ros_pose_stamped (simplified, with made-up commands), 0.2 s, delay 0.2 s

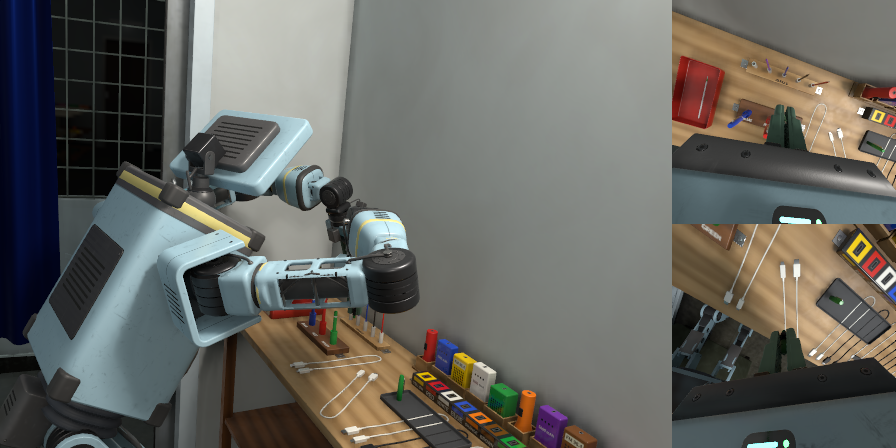R 426 -230 202, 0 0 -100, 63 -78 0, 9. L 587 13 238, 34 0 -94, -3 -100 -1, 3. Base. Camera -399 -1254 678, 58 79 -21, 82 -57 9
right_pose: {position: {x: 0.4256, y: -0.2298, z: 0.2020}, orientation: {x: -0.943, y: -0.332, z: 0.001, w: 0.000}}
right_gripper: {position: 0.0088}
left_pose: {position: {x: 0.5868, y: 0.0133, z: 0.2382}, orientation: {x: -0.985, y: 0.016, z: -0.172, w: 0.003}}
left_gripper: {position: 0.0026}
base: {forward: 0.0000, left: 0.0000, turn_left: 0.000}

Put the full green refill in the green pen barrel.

right_pose: {position: {x: 0.4254, y: -0.2297, z: 0.2022}, orientation: {x: -0.943, y: -0.332, z: 0.000, w: 0.000}}
right_gripper: {position: 0.0000}
left_pose: {position: {x: 0.5255, y: -0.0326, z: 0.2377}, orientation: {x: -0.985, y: 0.022, z: -0.172, w: 0.002}}
left_gripper: {position: 0.0000}
base: {forward: 0.0000, left: 0.0001, turn_left: 0.000}
